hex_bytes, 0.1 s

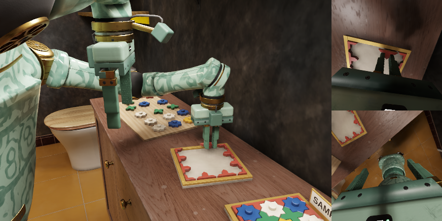R -86 169 457, 0 100 0, -4 0 -100, 110. L 122 380 704, -1 100 0, 99 1 15, 13. Base. Camera 1169, -1 36 93, 100 3 0

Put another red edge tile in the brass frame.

8008008008008008000007FC7FE824800800800FF7800800800
